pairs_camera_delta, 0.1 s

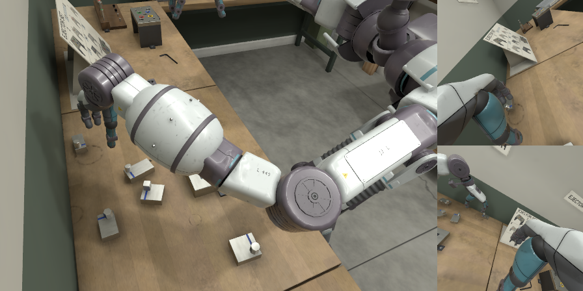R -60 -409 888, -7 69 72, -98 9 -18, 119, tips 21 -14 152, 30 130 154, 6 130 155. L -317 -40 785, -16 74 66, 68 57 -47, 78, tips 22 -9 154, 34 -107 155, 9 -107 155. Base. Camera 1559, 7 -69 -72

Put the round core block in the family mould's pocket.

R: position x=+0 y=+0 z=+0 rotation rx=-0.1 ry=+0.0 rz=+0.0 thumb thumb_x=+0 thumb_y=+0 thumb_z=+0 | L: position x=-59 y=-7 z=+37 rotation rx=-0.8 ry=+4.8 rz=+7.1 grip=+1 thumb thumb_x=+0 thumb_y=+0 thumb_z=+0 index index_x=+0 index_y=+0 index_z=+0 middle middle_x=+0 middle_y=+0 middle_z=+0 | base forward=+0 left=+0 turn_left=+0.0
